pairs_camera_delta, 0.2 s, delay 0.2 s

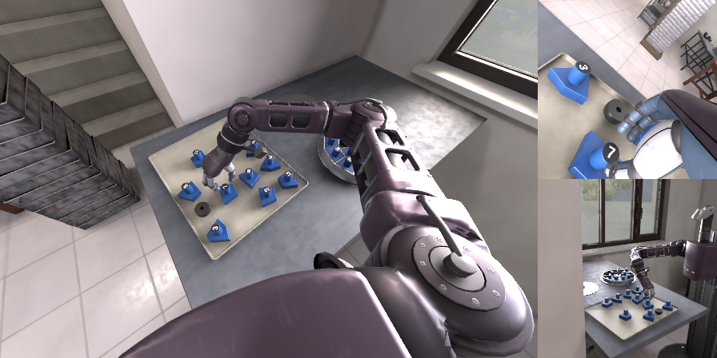R -127 10 501, 0 54 84, -83 47 -30, 30, tips 12 18 105, 20 61 105, 5 61 105, -8 34 55, -18 33 50. Base. Head -20 57. Camera 510, 0 -54 -84

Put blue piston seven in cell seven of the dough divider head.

position x=+1 y=+7 z=+14 grip=+1 thumb thumb_x=+0 thumb_y=+0 thumb_z=+0 middle middle_x=+0 middle_y=+0 middle_z=+0 little little_x=+1 little_y=+0 little_z=-1 | base forward=+0 left=+0 turn_left=+0.0
